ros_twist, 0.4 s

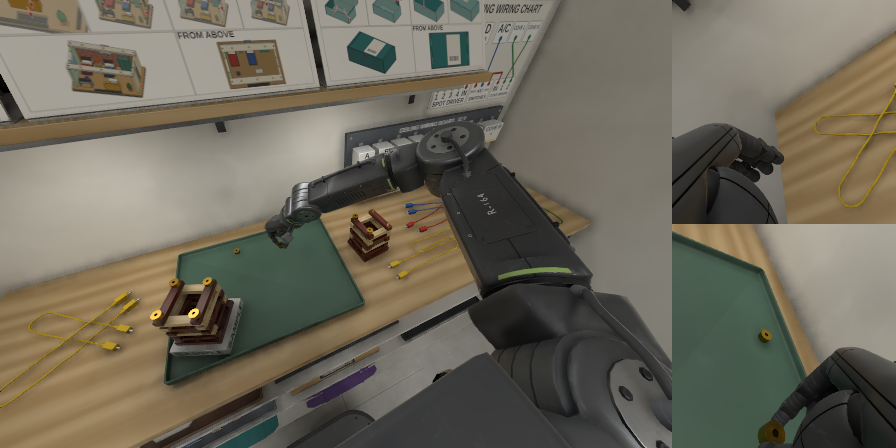R 579 -68 74, 0 0 -100, 77 64 0, 6, tips 13 25 104, 13 51 106, 6 37 54, -8 35 48, -18 35 44. L 401 520 203, 0 0 -100, -97 -26 0, 81, tips 13 10 103, 18 -89 104, 3 -90 105, -11 -90 102, -24 -88 86. Base. Head -25 44. Camera 128 -33 563, 65 -30 -69, -42 -91 0

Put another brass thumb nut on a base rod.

right_twist: {linear: {x: -0.017, y: -0.207, z: 0.089}, angular: {x: 0.00, y: 0.00, z: 0.39}}
right_gripper: {position: 0.000}
right_thumb: {thumb_x: 0.000, thumb_y: -0.007, thumb_z: 0.002}
right_index: {index_x: 0.000, index_y: 0.006, index_z: 0.001}
right_middle: {middle_x: 0.000, middle_y: -0.001, middle_z: 0.004}
right_ring: {ring_x: 0.001, ring_y: -0.001, ring_z: 0.006}
right_little: {little_x: 0.002, little_y: -0.001, little_z: 0.004}
left_twist: {linear: {x: 0.000, y: 0.000, z: 0.000}, angular: {x: 0.00, y: 0.00, z: 0.00}}
left_gripper: {position: 0.081}
left_thumb: {thumb_x: 0.000, thumb_y: 0.000, thumb_z: 0.000}
left_index: {index_x: 0.000, index_y: 0.000, index_z: 0.000}
left_middle: {middle_x: 0.000, middle_y: 0.000, middle_z: 0.000}
left_ring: {ring_x: 0.000, ring_y: 0.000, ring_z: 0.000}
left_little: {little_x: 0.000, little_y: 0.000, little_z: 0.000}
cmd_vel: {linear: {x: 0.000, y: 0.000}, angular: {z: 0.000}}
head: {pan: 0.00, tilt: 0.00}
